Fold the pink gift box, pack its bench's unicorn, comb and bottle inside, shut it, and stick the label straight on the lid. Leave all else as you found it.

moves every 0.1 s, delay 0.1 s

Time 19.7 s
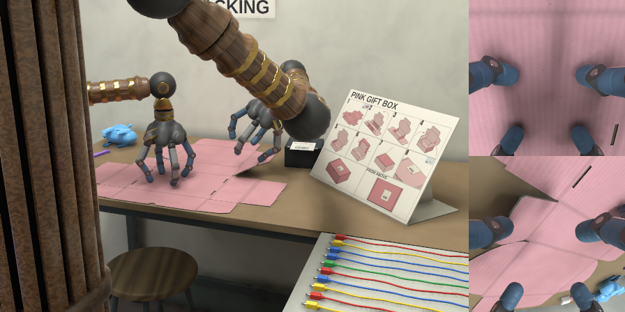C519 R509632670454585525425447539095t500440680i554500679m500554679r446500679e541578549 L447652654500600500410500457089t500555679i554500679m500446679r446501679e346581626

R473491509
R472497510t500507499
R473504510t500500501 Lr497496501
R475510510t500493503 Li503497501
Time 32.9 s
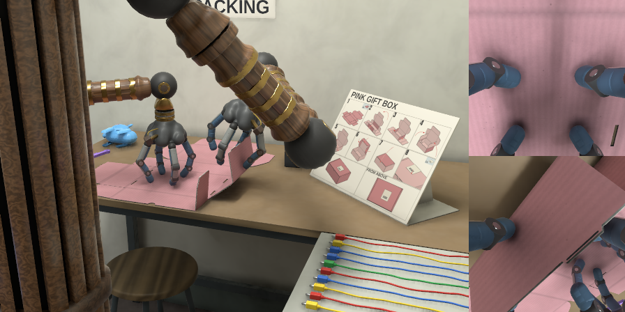C519 R496628638467593515415464539093t500441679i555500679m500554679r446501679e541587528 L447652654499600500410499457085t500554679i552501678m500449677r448500678e347580627

R503500498501500502500i492500498m500492498r508499498
R515502494503500506500t500503500i498500500m500499500r502499500
R526501490505500510500t500501500i506500501m500507501r494499501
R538497485505500512500t500499501i509500502m500509502r491500502e502505468
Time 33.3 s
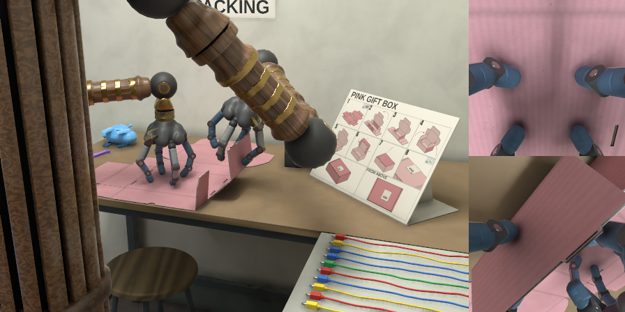C519 R498627637464592517416461538083t500445678i548500677m500547677r453500677e542587526 L447652654499600500410499457085t500554679i552501678m500449677r448500678e347580627

R545493482505500512500t500498500i507500501m500507501r492500501e505501470
R545490483505500510500t500499500e506498476
R534491487503500507500
R517494493501500504500
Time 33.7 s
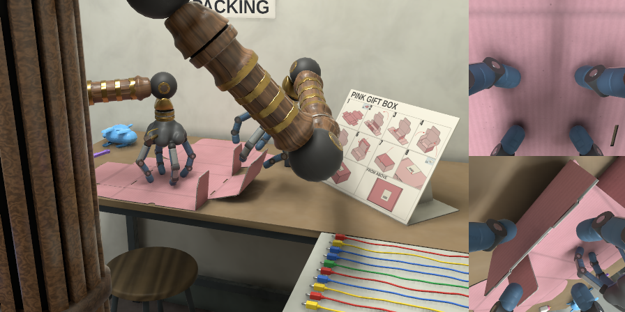C519 R515624631449583524424444534093t500443679i556500679m500556679r444500679e543589513 L447652654499600500410499457085t500554679i552501678m500449677r448500678e347580627

R503498498500500501500
hold
hold
hold
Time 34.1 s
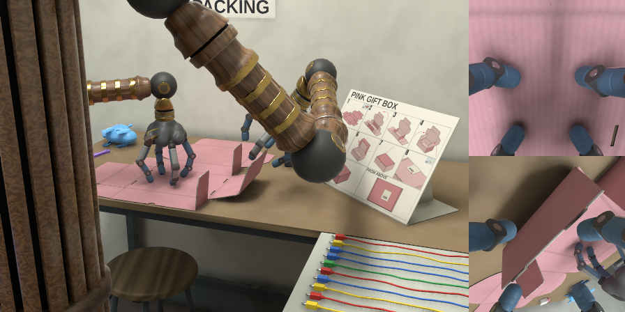C519 R520623629446581525427441534093t500443679i556500679m500556679r443500679e543589511 L447652654499600500410499457085t500554679i552501678m500449677r448500678e347580627

hold
R499501500
hold
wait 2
R509504496492511503500i499500500m500499500r501500500
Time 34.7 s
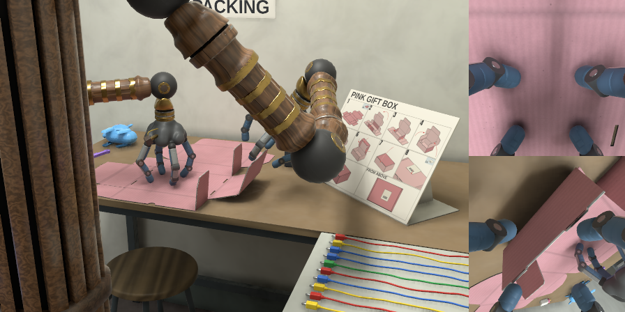C519 R520623629447581524426441534093t500443679i556500679m500556679r443500679e543589511 L447652654499600500410499457085t500554679i552501678m500449677r448500678e347580627

R519509491484522506500t500504500i493500499m500494499r507500499
R523511489480525507500t500502500i498500500m500498500r502500500
R522514490480525507500t500504499i495500499m500495499r506500499
R519522492482523507500t500499500i502500500m500502500r498500500
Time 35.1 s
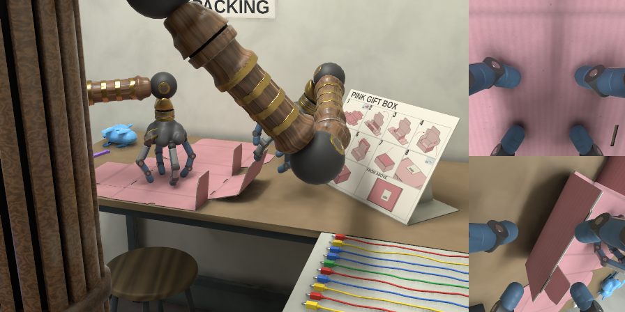C519 R527626626447582522443446562088t500446679i553500679m500553678r447500679e543589510 L447652654499600500410499457085t500554679i552501678m500449677r448500678e347580627

R513531493485520508500t500499500e495504500
R504536497492512508500
R495534501499504508500
R482522506504501511500
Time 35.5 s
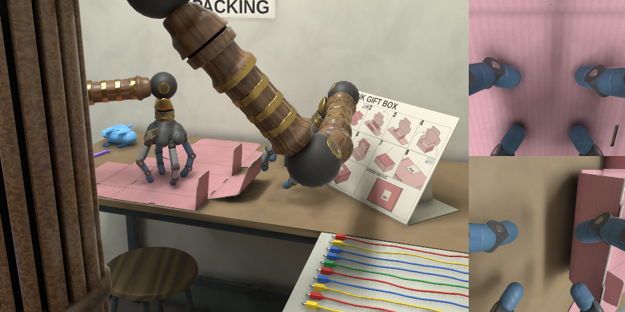C519 R533639623443579520471457585089t500445678i554500678m500554678r446500679e540591510 L447652654499600500410499457085t500554679i552501678m500449677r448500678e347580627

R473509510507500516500
R471503511508500521500
R472501510509500523500
R476500508508500519500e488507509
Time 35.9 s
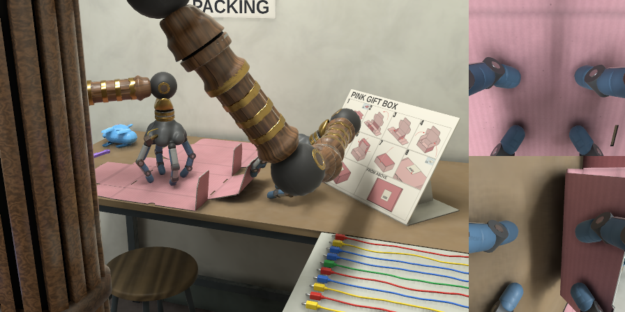C519 R523645627426561526483445581090t500445678i554500678m500555678r445500679e533597513 L447652654499600500410499457085t500554679i552501678m500449677r448500678e347580627

R479500507506500514500
R481499507504500509500m500500501
R480498507502500506500
R480496507i501500501
